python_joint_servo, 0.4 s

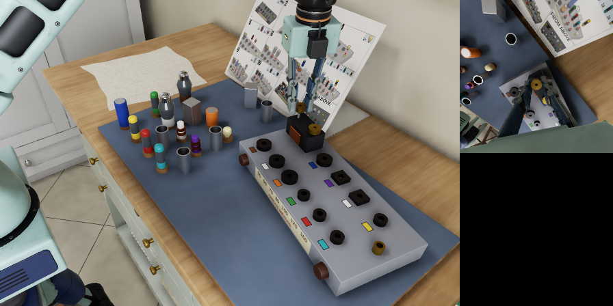R joints 1 44 -7 67 5 69 -73, 642 -57 149, 0 0 -100, 90 -43 0, 24. Torso joints 416. Base. Camera 117 -523 600, 44 61 -66, 81 -59 0
arm.servo_j([0.026, 0.775, -0.119, 1.173, 0.089, 1.196, -1.273])
arm.gripper.move(0.024)
torso.move(0.416)
base.move(0.000, 0.000, 0.000)

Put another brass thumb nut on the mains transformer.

arm.servo_j([0.027, 0.782, -0.117, 1.181, 0.089, 1.181, -1.273])
arm.gripper.move(0.000)
